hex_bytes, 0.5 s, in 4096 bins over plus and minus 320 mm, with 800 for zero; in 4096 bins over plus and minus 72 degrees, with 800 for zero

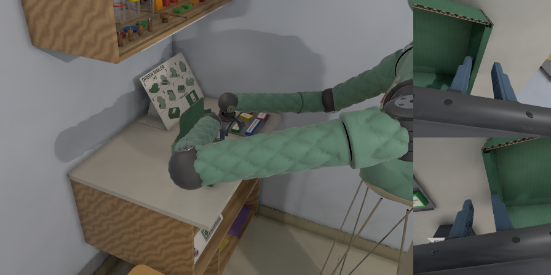R 89 954 1461, -4 97 24, -47 19 -86, 28. L -22 966 1232, -21 97 -12, -41 -20 -89, 31. Base. Camera 1048, 0 55 84, 100 -1 0

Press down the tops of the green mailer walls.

7FE802801800800800BA37B283178A80B800819B92800800800
